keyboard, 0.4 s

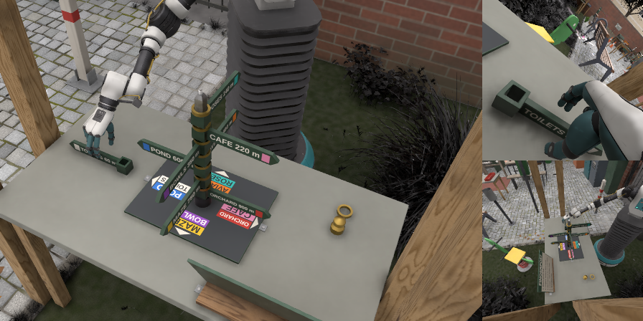R -417 1141 1095, -7 99 -14, -44 -15 -89, 61, tips 15 4 125, 24 81 126, 6 80 126, -10 40 66, -21 39 59. Base. Camera 1187, 3 73 68, 100 -4 0

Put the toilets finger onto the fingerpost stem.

> a1 f13 s2 x22 thumb 0 14 0 index 0 -3 0 middle 0 -3 0
